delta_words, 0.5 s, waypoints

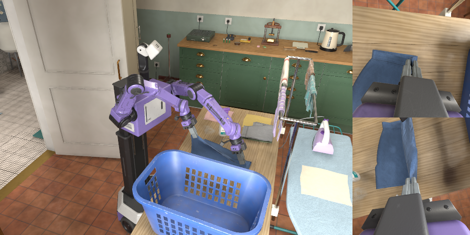R 110 1046 1472, 40 89 -21, -46 0 -89, 3. L 379 1129 1324, 31 91 -28, -50 -10 -86, 7. Base. Camera 2032, 0 53 85, 100 1 0

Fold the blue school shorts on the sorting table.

R right 0 close 3 L right 0 open 1 B500500500
